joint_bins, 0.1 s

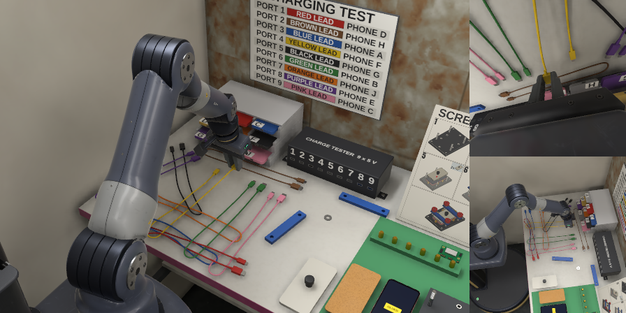R joints -12 51 79 -6 35 18, 610 105 55, 26 -1 -97, 2 100 0, 15. Torso joints 505. Base. Camera -325 -537 980, 65 44 -62, 55 -83 -2

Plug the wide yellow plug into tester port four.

136 130 124 132 130 117 1 128 128 128 128
